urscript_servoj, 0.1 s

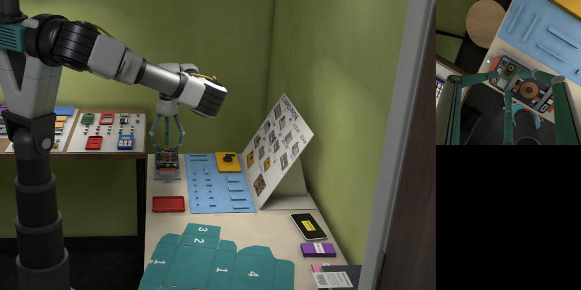R joints 59 37 -74 92 -116 80 12, 527 -88 869, 10 8 -99, -76 -64 -13, 47, tips 0 -30 200, 26 15 200, -26 15 200. Torso joints 460. Base. Camera -913 -1261 1677, 77 50 -39, 56 -82 4
servoj([1.0344, 0.6476, -1.2866, 1.6018, -2.0260, 1.4032, 0.2078])
rq_move(187)
set_thumb([0.000, -0.030, 0.200])
set_index([0.026, 0.015, 0.200])
set_middle([-0.026, 0.015, 0.200])
set_torso([0.460])
set_base([0.000, 0.000, 0.0000])

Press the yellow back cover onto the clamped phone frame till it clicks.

servoj([1.0514, 0.6559, -1.2777, 1.5997, -2.0067, 1.4213, 0.1937])
rq_move(186)
set_base([0.000, 0.000, -0.0001])
